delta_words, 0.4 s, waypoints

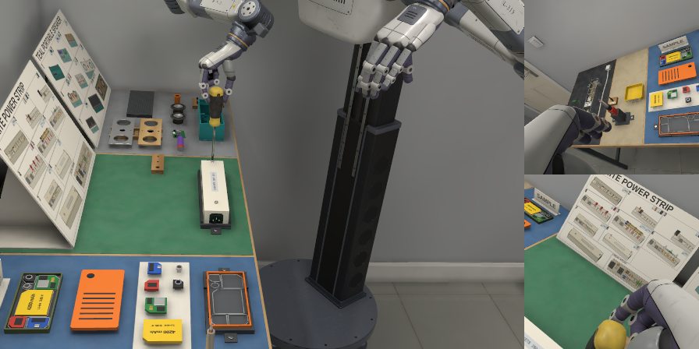R -54 617 1459, 7 97 -23, -95 -1 -31, 14, tips 18 27 124, 18 67 125, 6 45 63, -10 43 56, -22 41 51. L 254 380 1036, 0 100 0, 78 0 62, 96, tips 15 12 123, 21 -106 124, 4 -106 125, -13 -107 122, -28 -104 102. Base. Camera 846, 5 49 87, 100 -10 0

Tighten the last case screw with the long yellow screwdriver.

R down 1 away 1 tipaway 1 cw 9 close 14t502525491i501476491m500500501r500499501l501500501 L right 0 B500500500
